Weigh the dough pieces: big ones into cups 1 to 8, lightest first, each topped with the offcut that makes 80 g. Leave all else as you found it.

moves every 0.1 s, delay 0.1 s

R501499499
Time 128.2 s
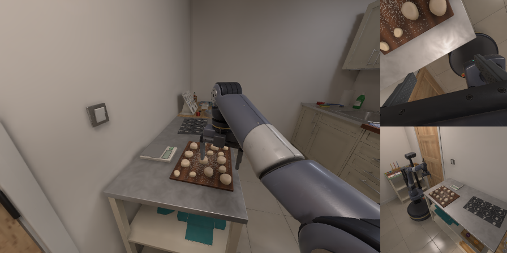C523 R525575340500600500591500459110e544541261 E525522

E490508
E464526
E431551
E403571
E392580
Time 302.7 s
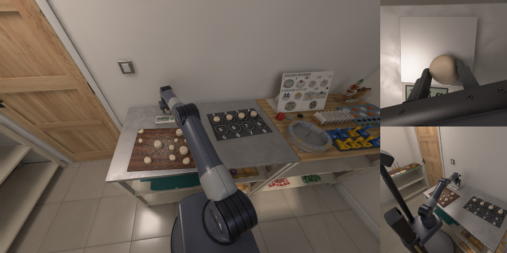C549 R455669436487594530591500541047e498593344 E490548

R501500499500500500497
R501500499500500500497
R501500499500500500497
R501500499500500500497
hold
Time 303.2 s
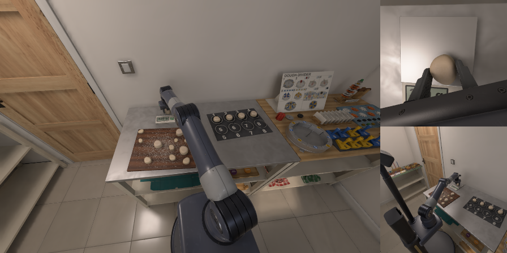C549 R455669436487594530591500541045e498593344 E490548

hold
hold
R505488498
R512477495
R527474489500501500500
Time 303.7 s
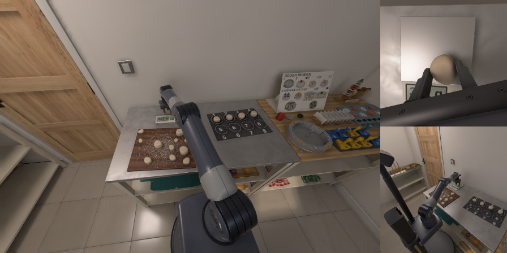C549 R457664435487594530591500541044e499588343 E490548

R540481483500502500500
R548488481500505500500
R550494480500508500500
R551498480500510500500
R550498480500511500500
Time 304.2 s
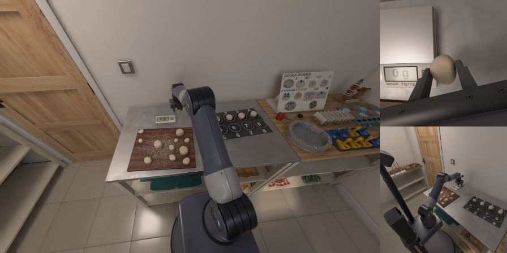C549 R479659427489594531595500533044e509569337 E490548

R550499479499511500500
R550499479499510500500
R551499480500510500500
R551499480500511500500
R550499479500511500500
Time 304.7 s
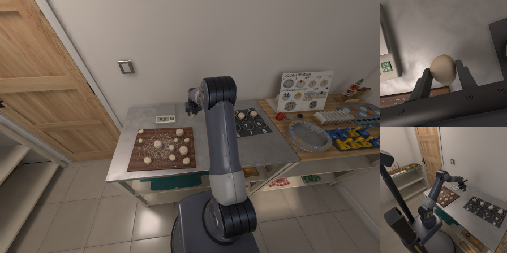C549 R507659417495594533599500513044e521556329 E490548

R549499479500511499500
R549499479500511499500
R550500480500510500500
R550500480499510500500
R549502480499510500500
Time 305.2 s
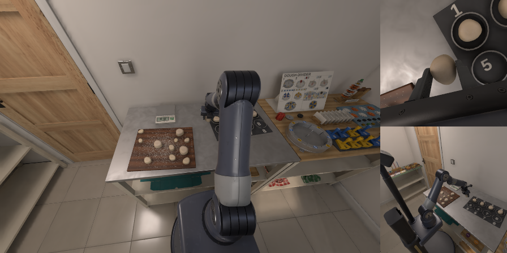C549 R534659406502594533600500493044e532549323 E490548

R546506480500507500500
R541510483500504499500
R529515488
R517517492
R507511496500500500500
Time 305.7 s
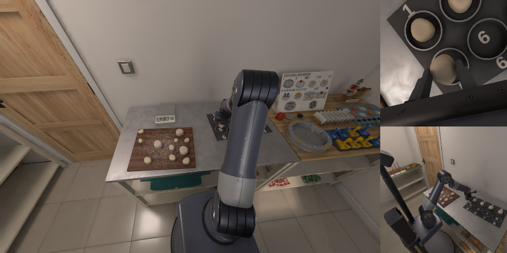C549 R555666398506595532599500483044e543548321 E490548

hold
hold
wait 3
R500500500
hold
hold
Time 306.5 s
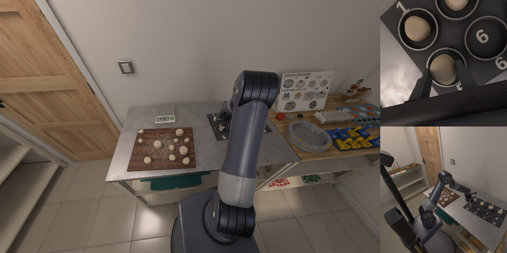C549 R556667398506595532599500483044e543549322 E490548

hold
R501509498
R501519498
R501521498
R501516499
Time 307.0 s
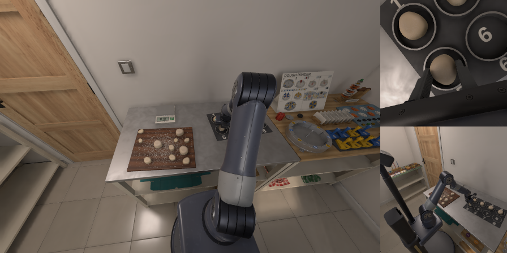C549 R556672397506595532599500483044e544551324 E490548

R500509499
R500503499500500500513
hold
hold
hold
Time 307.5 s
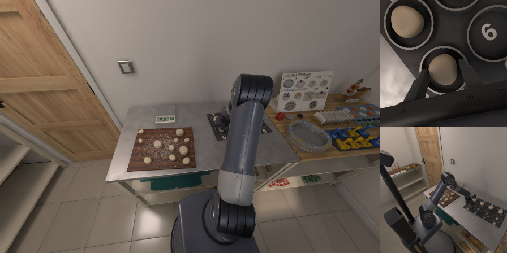C549 R556676397506595532599500483057e545553327 E490548

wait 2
R499485499
R495471498500500500503
R481466493500498500500
R466469488499495500500
R455477484497491499500
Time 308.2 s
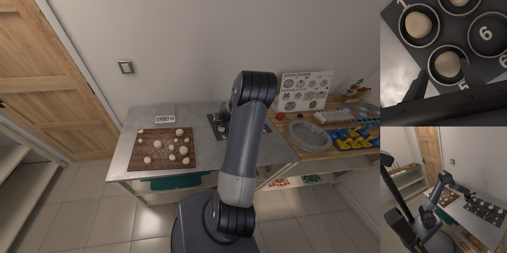C549 R552666396505595532599500484060e542548321 E490548

R449486482495488499500
R447494482494486499500
R447497482494485499500
R446499482495485499500
R446500482495486499500
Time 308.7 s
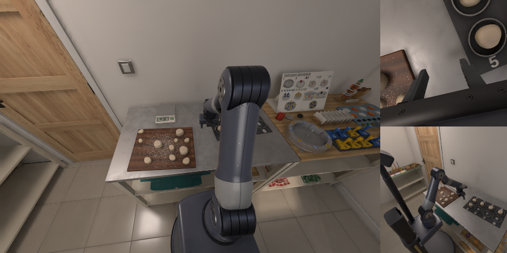C549 R525659387501597524600497507060e530542313 E490548

R446500482494486499500
R447500482494485499500
R448500482494485499500
R448500481494486499500
R448500482495486499500
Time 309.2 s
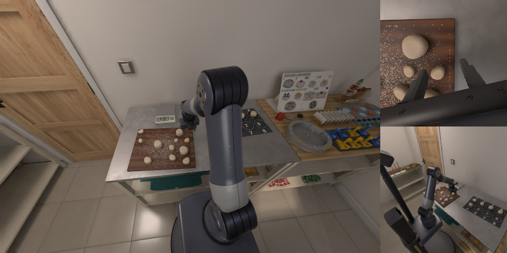C549 R496659377499599514594496535060e517542311 E490548

R448500482495486499500
R448500482494486499500
R448499482495486499500
R451500483496488499500
R455500484496491500500
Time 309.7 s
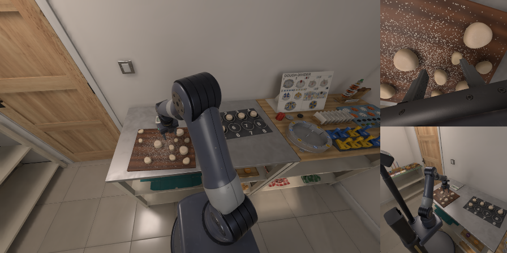C549 R467659367500600504581498559060e503546311 E490548

R464501487498495500500
R474502491499498500500
R486501495500499501500
hold
hold
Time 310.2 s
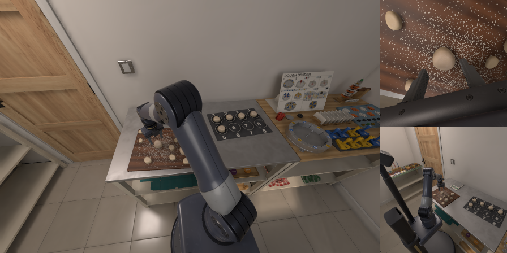C549 R449661361501600500575499566060e494551310 E490548

hold
R501499500
hold
R502499500
hold
hold
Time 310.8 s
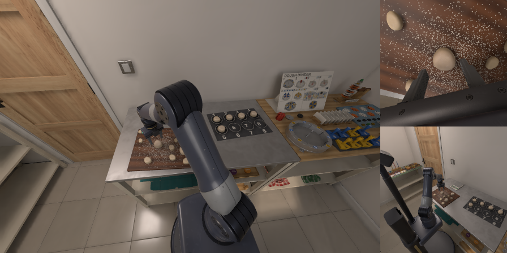C549 R449660361500600500575500566060e494551310 E490548

hold
R502509500
R502519500500500500497
R501524499
R501523499
R501519499500500500497
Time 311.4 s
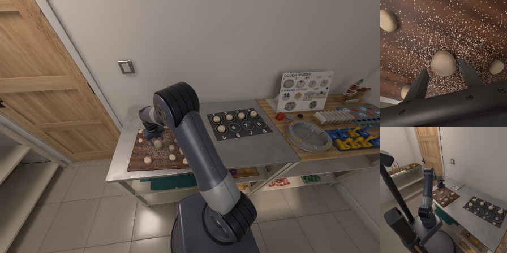C549 R449667361500600500575500566057e492554313 E490548

R501514499
R501507500500500500497
hold
R501499500500500501497
hold
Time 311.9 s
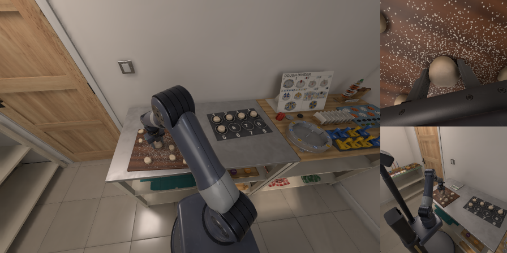C549 R449674361501600500575500566051e490557315 E490548

R501499499500500500497
hold
R501499499500500500497
R501499499500500500497
R501499499500500500497
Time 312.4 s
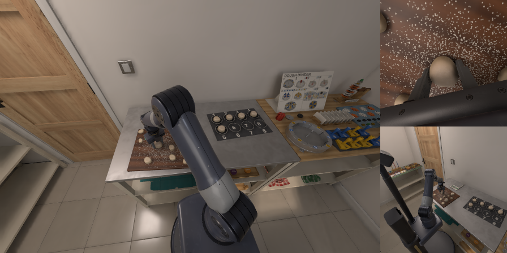C549 R449674361500600500575500566046e490557315 E490548

R501499499500500500497
R501499500500500500497
R501499500500500500497
hold
hold
R504486500
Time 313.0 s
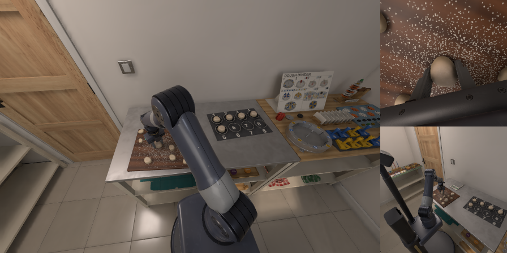C549 R449674361501600500575500566042e490557315 E490548

R508473501
R521468505501501501500
R535471509500502500500
R545479513500506500500
R549489514500509500500
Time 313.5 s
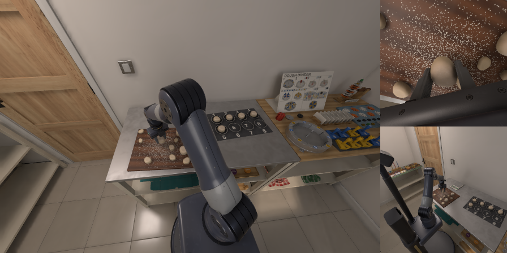C549 R460661364500600500577500564042e501548312 E490548

R551495514500511500500
R551498514500513500500
R551500514500514500500
R552499515500515500500
R551499515500514499500
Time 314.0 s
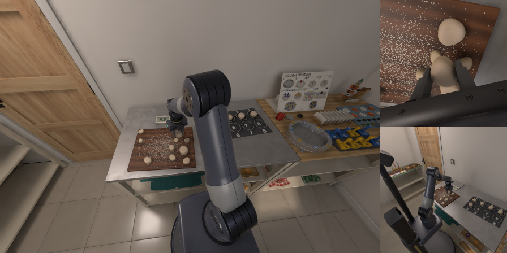C549 R485659372499600500588501547042e512545314 E490548

R551499514500514499500
R551500514500514500500
R552499514500514500500
R551499514500514499500
R551499514501514499500
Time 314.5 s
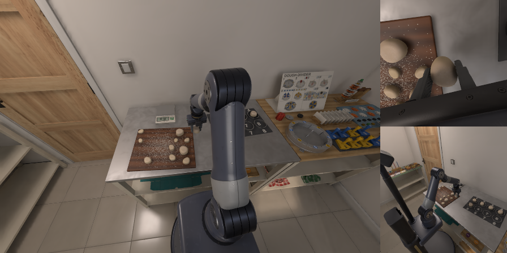C549 R512659380499600500598501522042e525545318 E490548

R551499514501514500500
R551499514500514500500
R550499515500514499500
R550499515500514499500
R550500514500514500500
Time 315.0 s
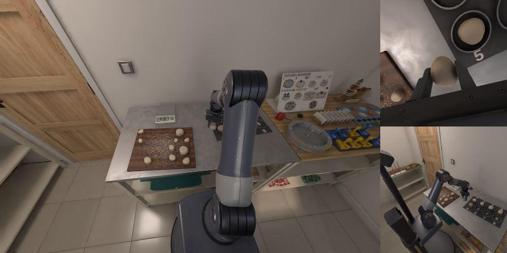C549 R540659389500600500600500495042e537548322 E490548

R551500514501514500500
R551500514500513499500
R550501514500511499500
R547506513500507500500
R541511511501504500500
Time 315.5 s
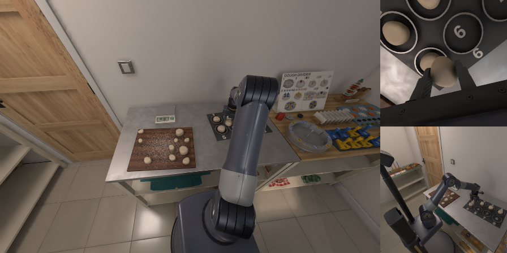C549 R567660397500600500596500470042e550556328 E490548

R528516508
R516517504
R507511501
hold
hold
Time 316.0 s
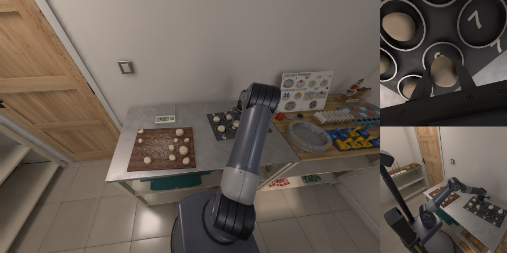C549 R581668401500600500594500467042e558564333 E490548

hold
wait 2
R499499499
R498499498
hold
hold
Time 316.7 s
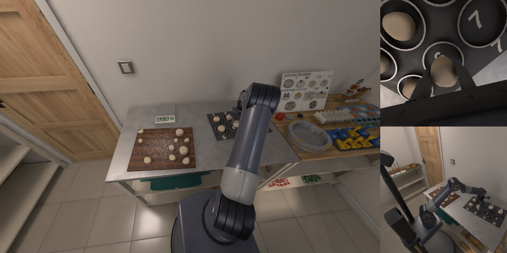C549 R581667401500600500594500467042e558564333 E490548

hold
R500509500
R499519500
R499521499
R499516499
R500508499
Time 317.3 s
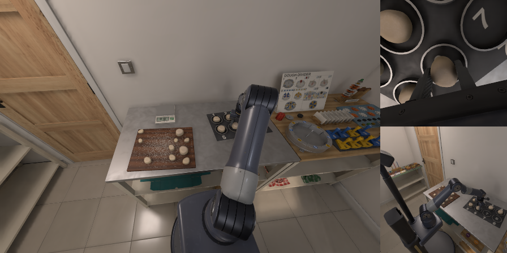C549 R580674401500600500594500467042e558567335 E490548

R500503499500500500511
R500500499
hold
hold
hold
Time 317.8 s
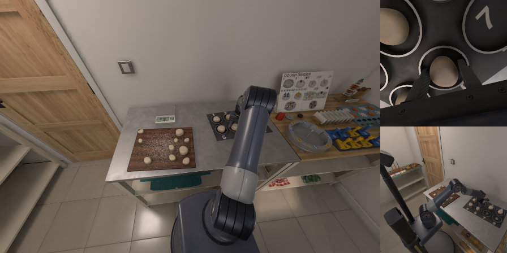C549 R580677401500600500594500467053e559568336 E490548

hold
R499486499
R497473497500500500508
R486466491500498500500
R473468484500497500500
R463475479500494500500
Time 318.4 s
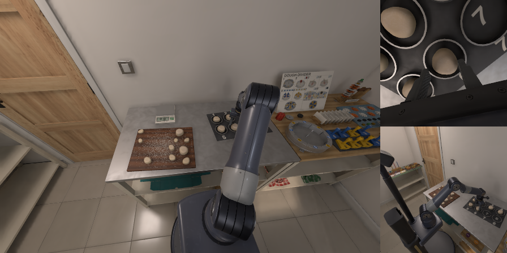C549 R578667400500600500595500468053e556562332 E490548

R458484475500490500500
R456492474500488500500
R454496474499488500500
R454498474499489500500
R454499474500488501500
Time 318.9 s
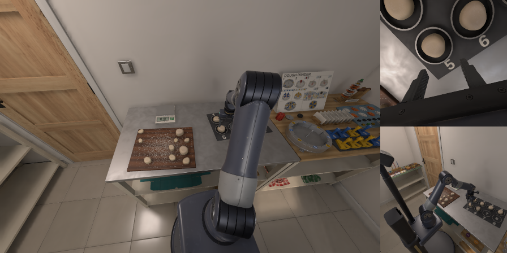C549 R555659387500600500599500485061e544548321 E490548

R456499474500488501500
R455500474500488500500
R454500474500488500500
R455499474500488501500
R455499474499488501500
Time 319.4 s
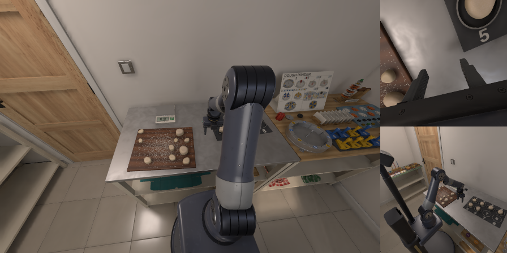C549 R530659373501600501600499508061e532541312 E490548

R455500474499488500500
R454500474500488500500
R455500474500489501500
R458500476500491501500
R461500478500493501500
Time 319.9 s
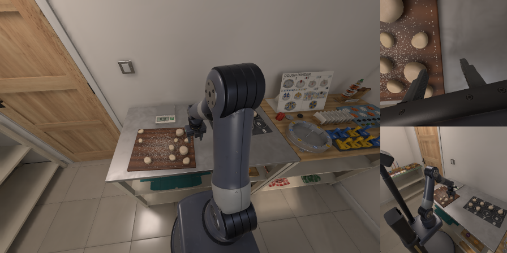C549 R505659359501600500595499530061e522538304 E490548

R469501482500496501500
R478501486500498500500
R489501493
R497500498
hold
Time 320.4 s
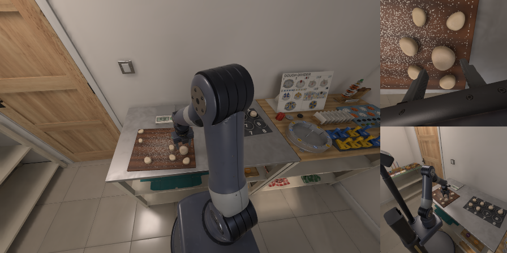C549 R491660350501600501593499537061e516537301 E490548

hold
hold
hold
R502500500
hold
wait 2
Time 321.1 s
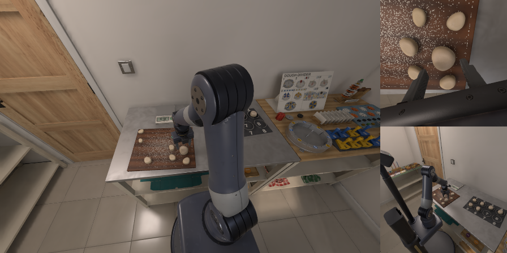C549 R491660350500600500593499537061e516537301 E490548

R500509500
R500519500500500500497
R500525500
R501524500500500501497
R501520500
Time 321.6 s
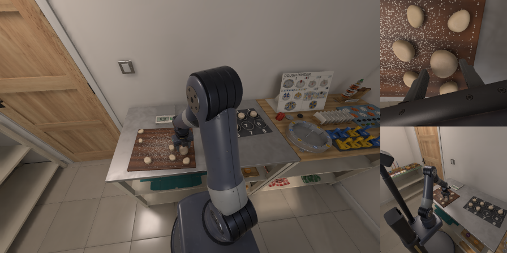C549 R491669350500600500593499537055e513540306 E490548

R501514500500500500497
R500507499
R500502499500500500497
hold
R501500500500500500497
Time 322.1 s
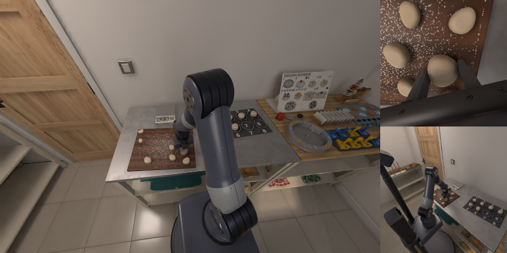C549 R491674350500600500593500537051e511543310 E490548

R501500500500500500497
R501500500500500500497
R501500500500500500497
R501500500500500500497
R501500500500500500497
R501500499500500500497
R501500499500500501497
R501500499500500500497
R501500500500500500497
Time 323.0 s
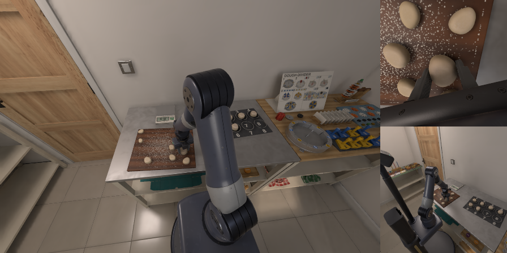C549 R491674350500600500593500537045e511543310 E490548

R500500500500500500497
R501497500501500500496
R502487501501500500508
R507475502
R520469509500501500500
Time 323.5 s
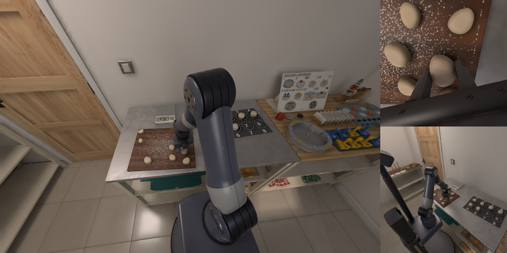C549 R491670351500600501593500537043e514541307 E490548

R533471515500502500500
R543480520500505500500
R547490521500509500500
R548496522500511500500
R549499522500512499500
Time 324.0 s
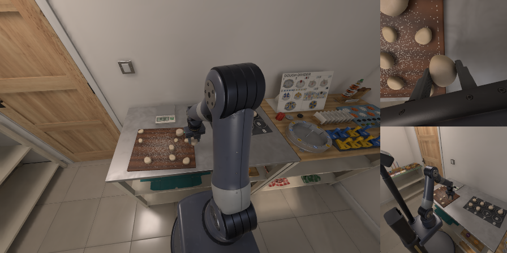C549 R509660359500600500595500530043e524538305 E490548

R549500523500512499500
R549500523500513500500
R549500522500513500500
R548499522500512499500
R547499522500512499500
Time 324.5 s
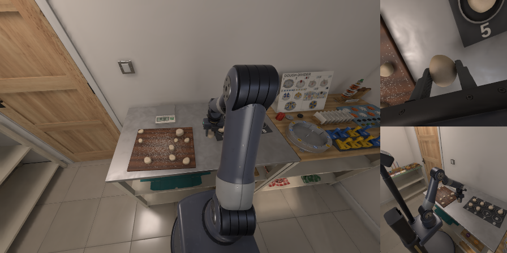C549 R535659372499600500600501507043e535541312 E490548

R549500522500513500500
R548500522501512500500
R548499522501512499500
R548499522500513499500
R548499522500512500500
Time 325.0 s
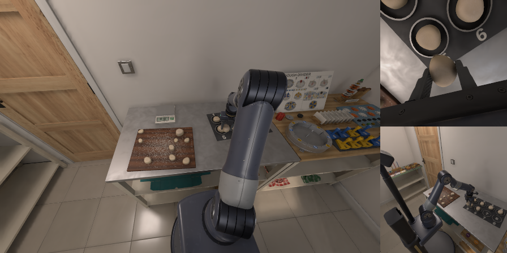C549 R561659385500600500599500483043e547548320 E490548

R548499522501512500500
R548499522501512499500
R547500522500511499500
R547502522500510500500
R544506520500507500500
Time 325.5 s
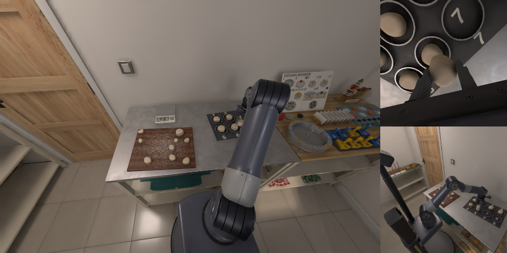C549 R588659398500600500592500461043e560560329 E490548

R539511518501504499500
R527515513501502499500
R516517507
R507511502
hold
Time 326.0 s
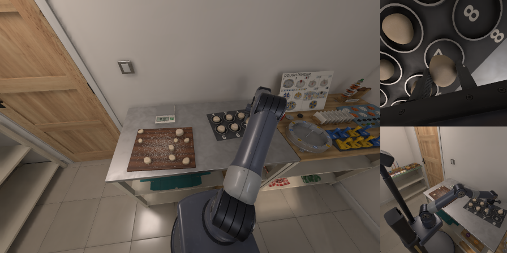C549 R605666406500600500589500454043e570576336 E490548

hold
hold
hold
R499498499
R498498499
hold
